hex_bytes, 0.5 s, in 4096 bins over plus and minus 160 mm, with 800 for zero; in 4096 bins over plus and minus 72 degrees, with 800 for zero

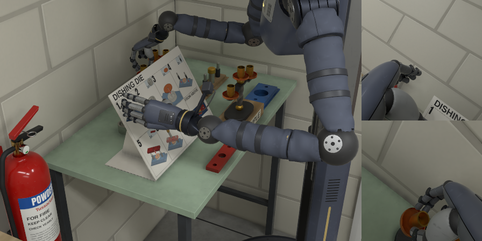R -156 846 1805, 0 100 0, -92 0 40, 30, tips 15 24 124, 24 69 126, 7 70 125, -10 40 66, -22 39 59. L -107 686 1259, -42 18 89, 88 32 35, 96, tips 15 12 123, 21 -106 124, 4 -106 125, -13 -107 122, -28 -104 102. Base. Camera 989, -1 51 86, 100 2 0

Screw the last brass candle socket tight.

8027F480680B7F91C5AFE800800800800800800800800800800800800800800800800800800800800800000800800800800800800800800800800800800800800800800800800
